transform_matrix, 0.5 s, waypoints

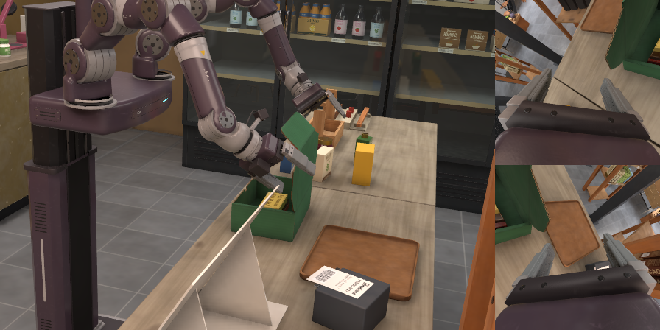R 609 -257 1040, 69 44 -57, 72 -31 62, 94. L 605 238 1044, 69 -43 -58, -72 -30 -63, 94. Base. Camera 846 -1540 1510, -25 91 -32, 96 28 6
right matrix: -0.100 0.719 0.688 0.609 0.842 -0.308 0.444 -0.257 0.531 0.623 -0.575 1.040; gripper: 0.094
left matrix: -0.097 -0.717 0.690 0.605 -0.848 -0.304 -0.435 0.238 0.521 -0.627 -0.578 1.044; gripper: 0.094
base: 0.000 0.000 0.000

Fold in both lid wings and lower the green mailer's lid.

right matrix: -0.100 0.719 0.687 0.637 0.841 -0.308 0.444 -0.242 0.531 0.623 -0.575 1.028
left matrix: -0.097 -0.717 0.690 0.631 -0.847 -0.304 -0.435 0.224 0.522 -0.627 -0.578 1.029
base: 0.000 0.001 -0.001
